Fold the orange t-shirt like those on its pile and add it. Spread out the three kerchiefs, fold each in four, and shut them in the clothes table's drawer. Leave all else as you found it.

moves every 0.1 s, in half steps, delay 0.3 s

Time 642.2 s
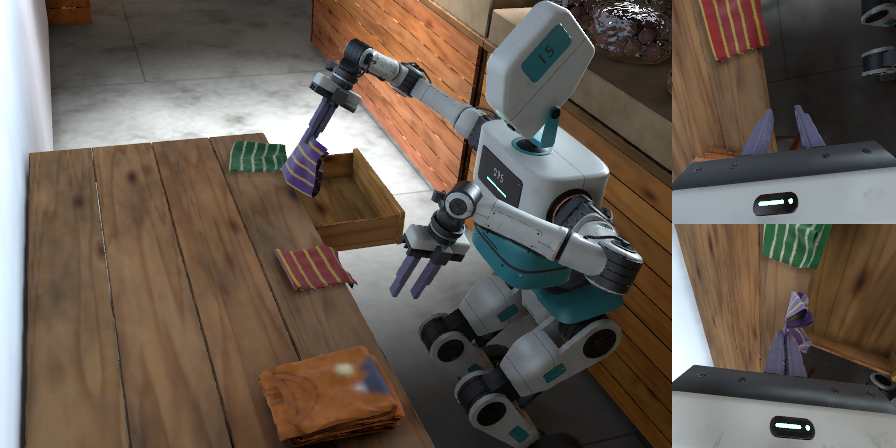C532 R492728713454584471582552521003e564708785 L549747578468594511591528530040e639699542

R467502491498500506500
R467502491499500508500
R469504490499500508500
R469508490498500506500
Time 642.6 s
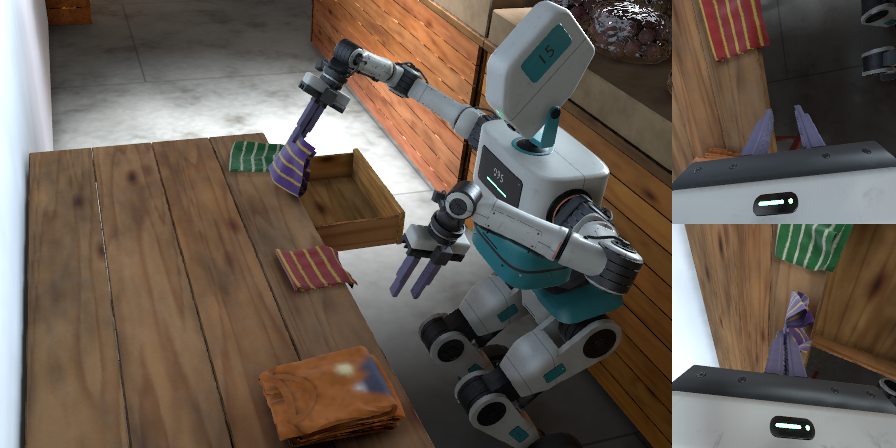C532 R484727711452582470581555521003e561707782 L549747578468594511591528530040e639699542

R471510492498500506500
R484506495
hold
R500500500
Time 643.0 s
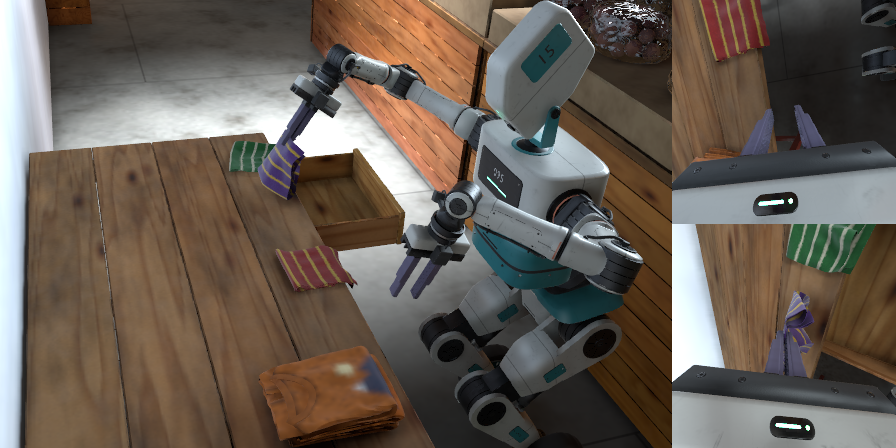C532 R477729709448579469578559521003e559708780 L549747578468594511591528530040e639699542

hold
hold
R500502500
R498512500498502504500
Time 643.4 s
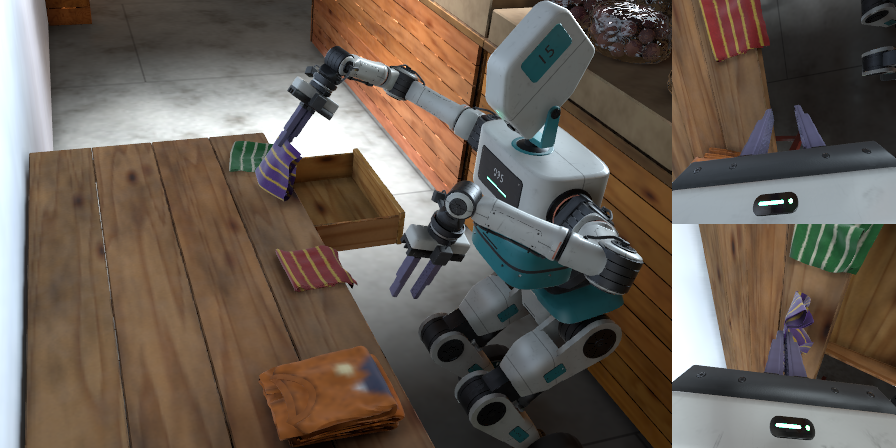C532 R476729709447579469577560520003e558709779 L549747578468594511591528530040e639699542

R498524502496502506500
R500528502496500506500
R502526502498500506500
R508524503498500506500
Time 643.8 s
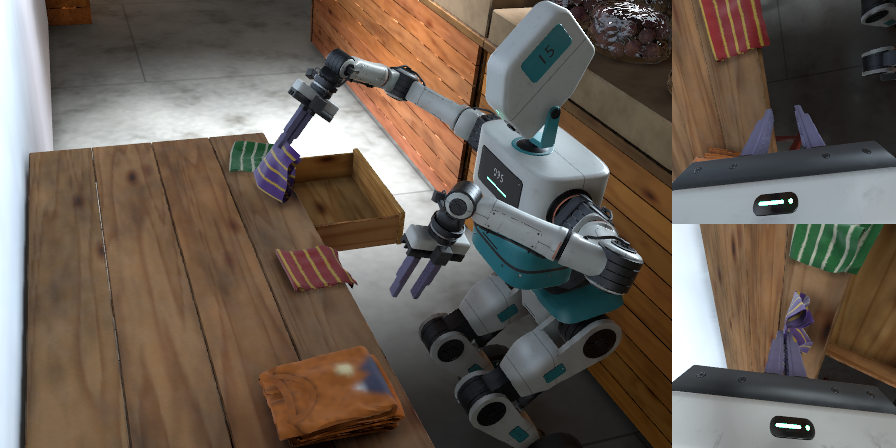C532 R476732709444577468576562519003e560710781 L549747578468594511591528530040e639699542

R514524505498500506500
R521522506498500506500
R525520506498500504500
R527520508498500504500
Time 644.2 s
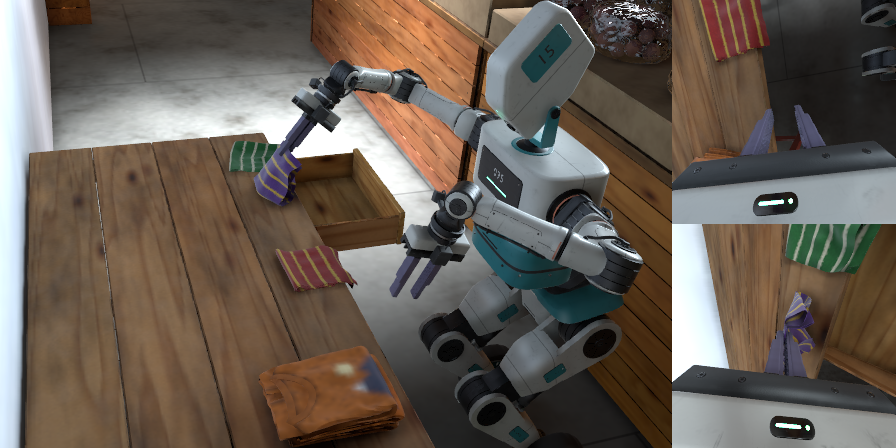C532 R477737710441574467573566518003e563714785 L549747578468594511591528530040e639699542

R525520508498500504500
R523520508498500504500
R523520506498500504500
R523518506498500504500
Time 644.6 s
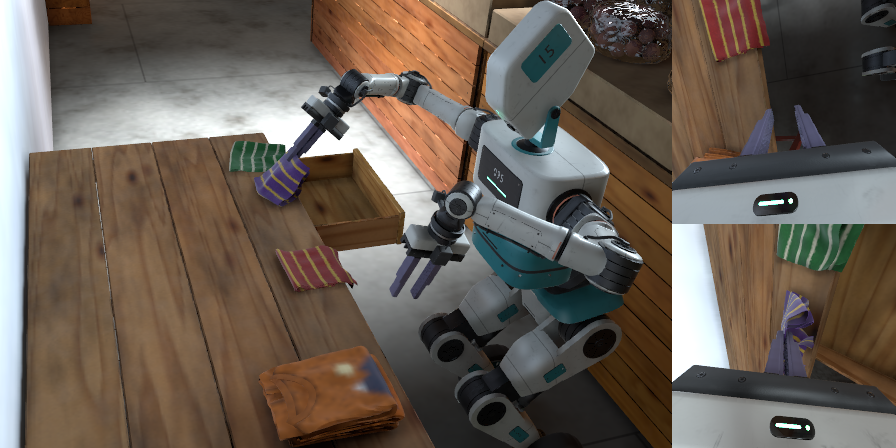C532 R483742711438571467570569517003e569717791 L549747578468594511591528530040e639699542

R523516506498498504500
R523518508500498504500
R525518508500500504500
R523518508498500504500
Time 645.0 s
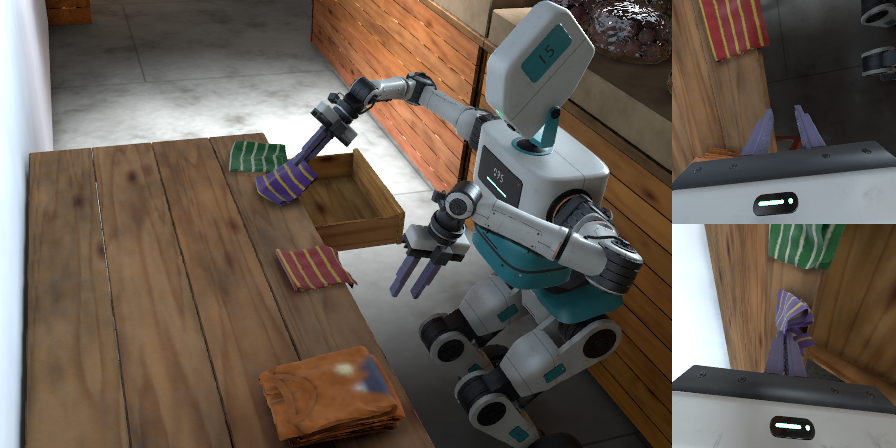C532 R488746713435568466567572517003e574719795 L549747578468594511591528530040e639699542

R523518506498500504500
R523520506498500504500
R523520506
R521520508498500502500
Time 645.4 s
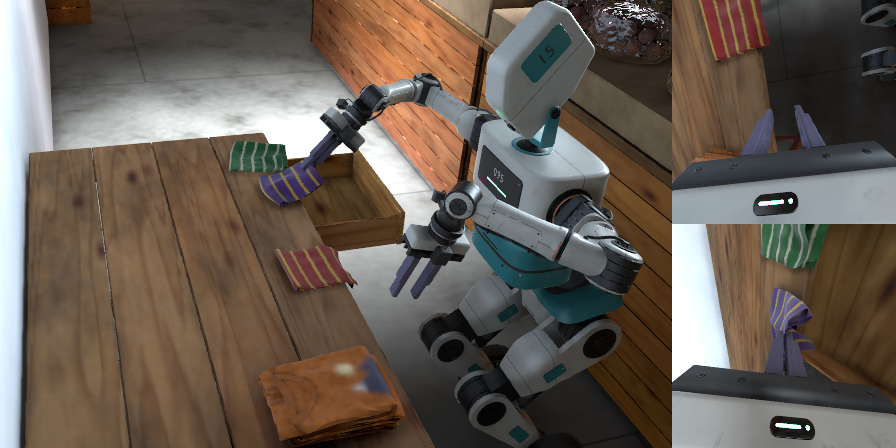C532 R493750715433566465565574516003e580720798 L549747578468594511591528530040e639699542

R519520507500500504500
R512512503500500502500
hold
hold
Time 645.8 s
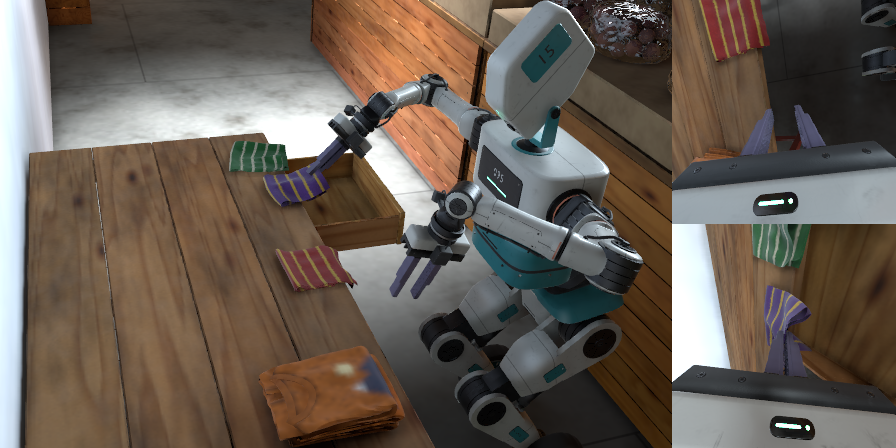C532 R497754716432564465563576515003e585721801 L549747578468594511591528530040e639699542

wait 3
R494504498500500502500
R488510497500500504500
R486512497
R486510495498500502500
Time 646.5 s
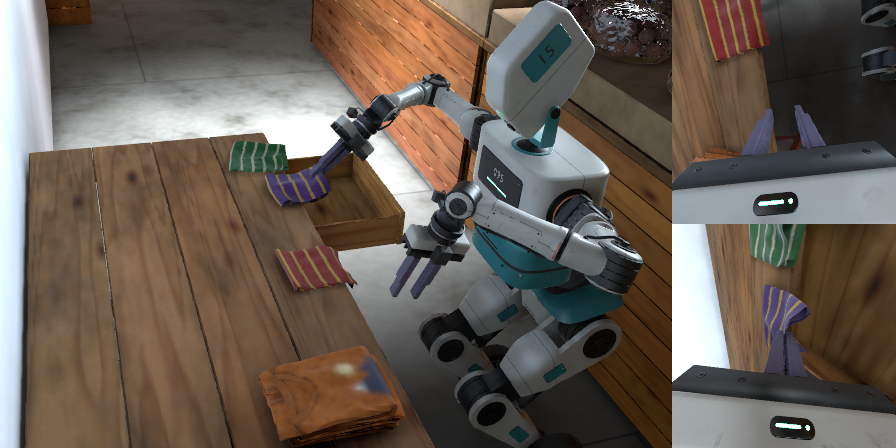C532 R498755716431563465563576515003e587722801 L549747578468594511591528530040e639699542

R486510495498500504500
R486510495
R484508497500500504500
R484506495
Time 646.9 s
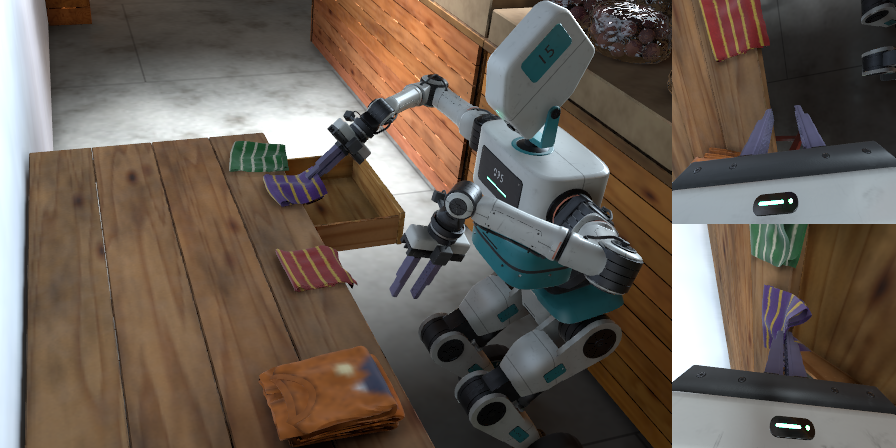C532 R495757715430562464561578515003e585722801 L549747578468594511591528530040e639699542

R486506495500500502500
R486506495500500502500
R484506495498500504500
R484506495
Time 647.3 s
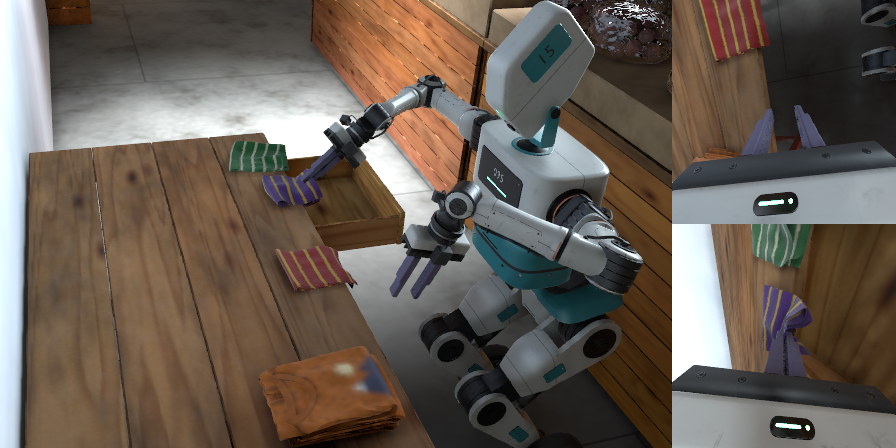C532 R491759714429560464559579515003e583722800 L549747578468594511591528530040e639699542

R484506495500500502500
R484504495500500502500
R490502497
hold
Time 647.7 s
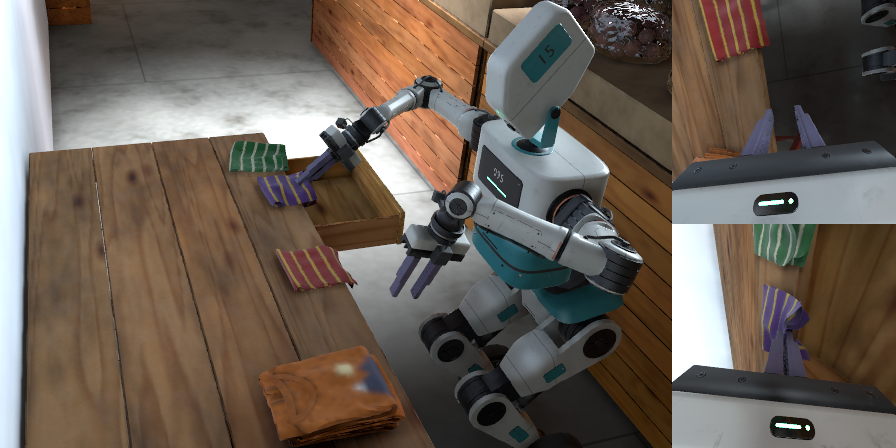C532 R488760713427558464558580515003e580723798 L549747578468594511591528530040e639699542

hold
R502500500500500500508
R502498500500500500522
R504498502
R506500502500500500531
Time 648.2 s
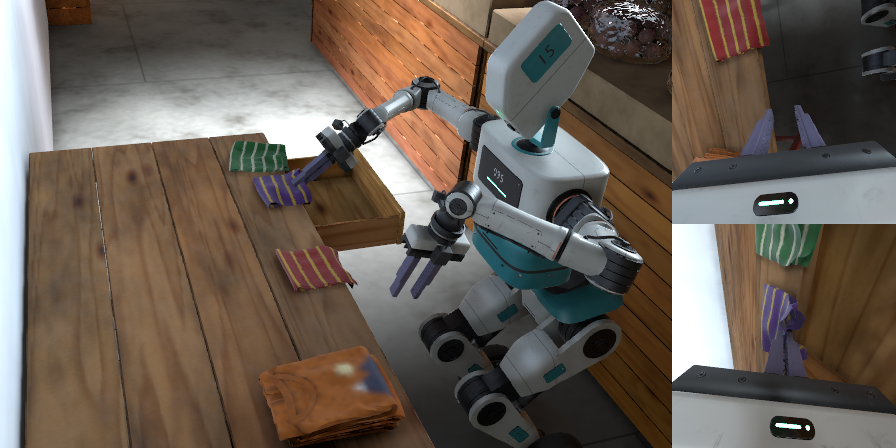C532 R486760713427558464557581515003e580723798 L549747578468594511591528530040e639699542

R512502503
R519502507500500500507
R523500508
R527498508500500496500
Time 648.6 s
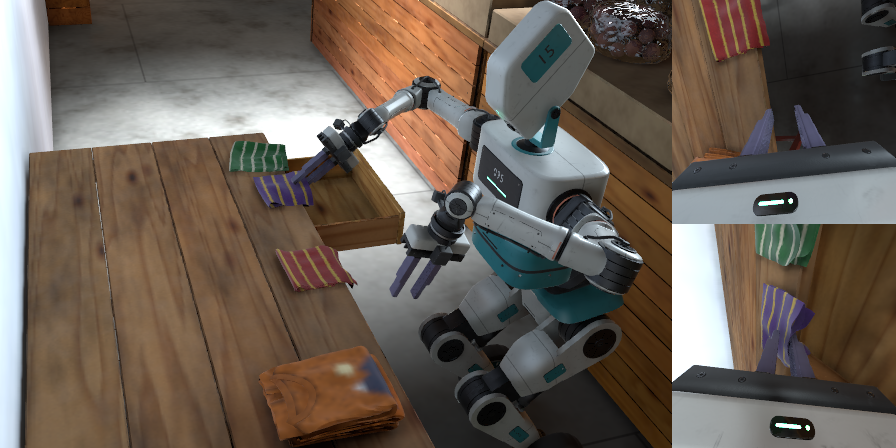C532 R487760713427558464557581515034e581723799 L549747578468594511591528530040e639699542

R529490510502500494500
R527484508501500492500
R518490505502500494500
R506498502502500498503
